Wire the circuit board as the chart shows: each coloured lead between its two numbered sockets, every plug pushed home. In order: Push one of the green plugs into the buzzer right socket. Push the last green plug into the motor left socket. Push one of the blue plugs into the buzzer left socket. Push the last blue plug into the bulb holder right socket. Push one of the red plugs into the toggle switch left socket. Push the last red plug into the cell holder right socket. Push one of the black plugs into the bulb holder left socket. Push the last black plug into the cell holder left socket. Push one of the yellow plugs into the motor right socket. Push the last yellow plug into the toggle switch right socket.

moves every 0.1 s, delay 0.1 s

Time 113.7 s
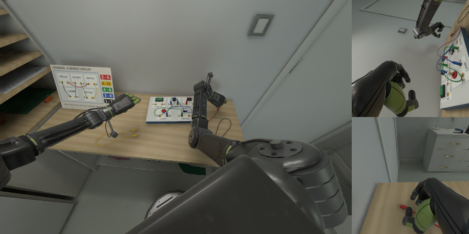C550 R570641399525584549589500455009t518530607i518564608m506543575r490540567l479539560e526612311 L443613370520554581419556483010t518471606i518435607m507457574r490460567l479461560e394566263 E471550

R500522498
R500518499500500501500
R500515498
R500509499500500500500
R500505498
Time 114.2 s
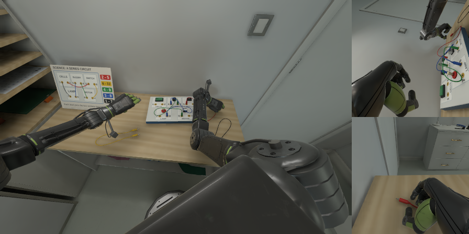C550 R570651399524584548589500455009t518530607i518564608m506543575r490540567l479539560e527613310 L443613370520554581419556483010t518471606i518435607m507457574r490460567l479461560e394566263 E471550

R500501499
hold
hold
hold
R507501502500501500500
R515505505500503500500
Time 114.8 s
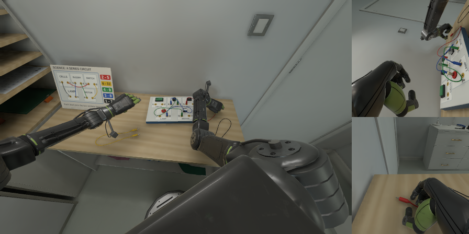C550 R570652400524584548589500455009t518530607i518564608m506543575r490540567l479539560e528613311 L443613370520554581419556483010t518471606i518435607m507457574r490460567l479461560e394566263 E471550

R517510505500504500500
R514513504500503500500
R508513502
R503512500
R500509498
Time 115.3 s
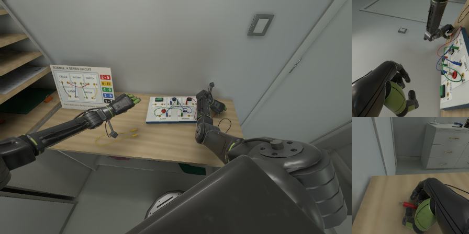C550 R577659402527584547587500451009t518530607i518564608m506543575r490540567l479539560e533610316 L443613370520554581419556483010t518471606i518435607m507457574r490460567l479461560e394566263 E471550

R499506498t500505500i501495500
hold
Ri501495500
R500498499t500502500i500495500
Ri500495500
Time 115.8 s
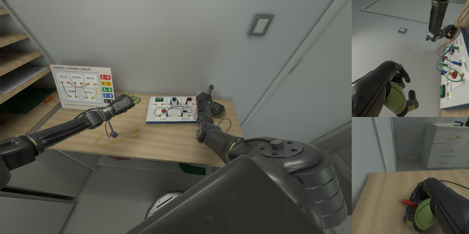C550 R577662402527584547587500451002t518534607i519559608m506543575r490540567l479539560e534610316 L443613370520554581419556483010t518471606i518435607m507457574r490460567l479461560e394566263 E471550

Rt500498500i500499500
Rt500500498i500498498m500500499r500500499l500500499
Rt501504496i501496496m500500497r500500497l500500497
Rt501507496i501494496l501500497
Rm500500497r500500497
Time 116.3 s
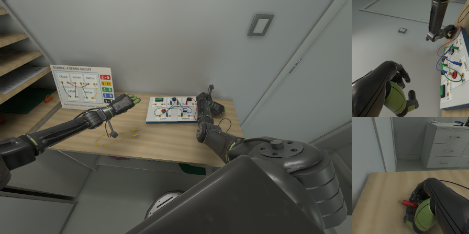C550 R577662402527584547587500451001t518534605i519557607m506543573r490540565l479539558e534610316 L443613370520554581419556483010t518471606i518435607m507457574r490460567l479461560e394566263 E471550

Rt500506498i501493498m500500497r500500497l501501497
Rt500504499i501495499m500500497r500500497
Rt500502500i501497499m500500497r500500497
R500497498m500500497r500500497l500500498
R499492498500499499500t500502499m500500497r500501498
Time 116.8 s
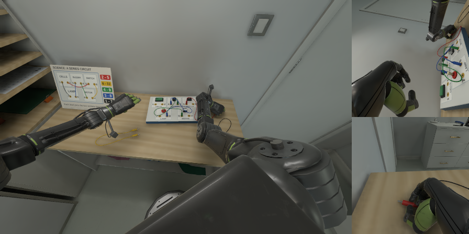C550 R577662402527584547587500451000t518534606i519556608m506543568r490540561l479540554e534610316 L443613370520554581419556483010t518471606i518435607m507457574r490460567l479461560e394566263 E471550

R498485499500496498500t500504498i500496498l500501498
R496477499499491495500
R493469499498485492500m500501498r499501499l500501499
R486464499497479488500
R481461500497473485500t501505498i501495497r500501498e506521473
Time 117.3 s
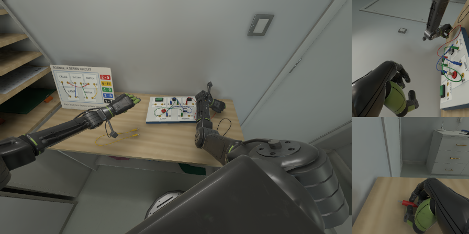C550 R574651402526583550594491467000t517535606i519556608m507544565r490541558l479541552e531616308 L443613370520554581419556483010t518471606i518435607m507457574r490460567l479461560e394566263 E471550

R476464501497470483500t501506498i501494497m500501499l500500499e524522472
R472468501497469482500i501493497r500501498e539518476
R469474501497469482500t501507497i502492496m500501499e540513480
R469479501498469482500t501508496r499501499e533509482
R467482501498469481500l500501500e528506484
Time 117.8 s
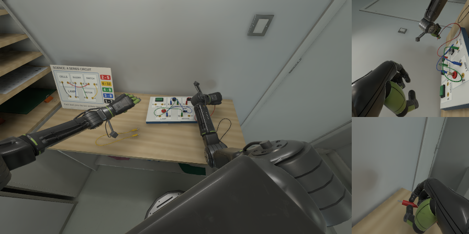C550 R562635403523579557591462515001t518535606i519556608m507545563r490542556l478541551e544624298 L443613370520554581419556483010t518471606i518435607m507457574r490460567l479461560e394566263 E471550

R465484502498468480500
R464487502499468479500
R464489502500469479500
R464492502500470479500
R463494502500470478500
